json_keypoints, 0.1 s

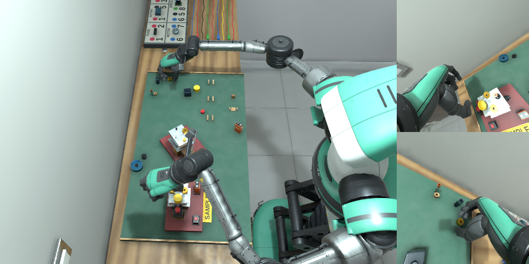R 639 -542 27, 0 0 -100, 96 -27 0, 29, tips 15 25 124, 23 70 126, 7 69 125, -10 41 66, -22 39 59. L 606 80 213, 0 0 -100, -100 0 0, 38, tips 15 -10 114, 15 -83 115, 6 -43 74, -10 -41 66, -22 -39 60. Base. Camera 488 522 1157, 2 -57 -82, -100 -2 0
{"right": {"points": [639.3, -541.7, 146.7, 615.6, -535.1, 26.7, 663.1, -548.6, 26.7], "thumb": [14.6, 24.9, 124.0], "index": [23.4, 69.6, 125.6], "middle": [6.8, 69.0, 125.3], "ring": [-9.7, 40.7, 65.6], "little": [-21.5, 39.3, 59.0]}, "left": {"points": [606.0, 80.4, 333.2, 577.0, 80.2, 213.2, 634.8, 80.4, 213.1], "thumb": [15.3, -10.3, 114.1], "index": [15.1, -82.9, 114.9], "middle": [6.3, -43.4, 74.2], "ring": [-9.8, -40.7, 66.3], "little": [-21.5, -38.8, 59.7]}, "base": [0.0, 0.0, 0.000]}

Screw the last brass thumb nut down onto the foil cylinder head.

{"right": {"points": [638.6, -541.6, 146.2, 615.3, -535.2, 26.1, 662.0, -548.4, 26.2], "thumb": [14.7, 25.8, 124.0], "index": [23.4, 67.6, 125.6], "middle": [6.8, 67.5, 125.3], "ring": [-9.7, 40.4, 65.0], "little": [-21.3, 39.3, 59.1]}, "left": {"points": [605.9, 80.5, 333.2, 576.8, 80.2, 213.3, 634.8, 80.4, 213.2], "index": [15.1, -82.5, 115.0], "middle": [6.3, -43.6, 73.6], "ring": [-9.8, -40.8, 66.3], "little": [-21.3, -38.8, 59.7]}}
